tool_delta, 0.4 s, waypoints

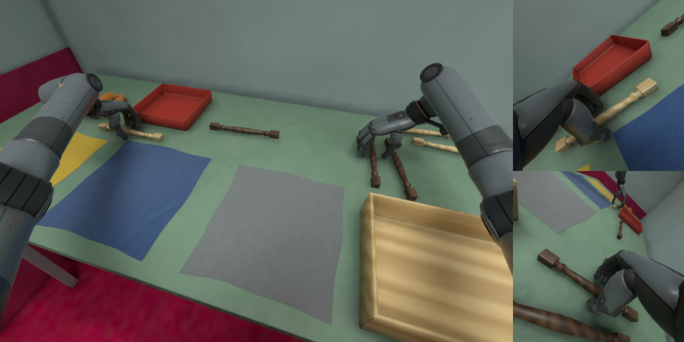R 350 470 534, 0 100 0, -96 0 27, 42, tips 17 18 124, 26 76 125, 6 76 125, -15 76 121. L -423 474 653, 4 100 8, -28 9 -96, 42, tips 17 -17 124, 26 -76 125, 6 -76 124, -15 -77 121. Base. Head 3 46. Camera 493, 0 72 70, 100 0 0

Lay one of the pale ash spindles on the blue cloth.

R499500510500500500501t500499500i500500500m500500500r500500500 L500500500500500500499t500500500i500500500m500499500r500500500 B500500500
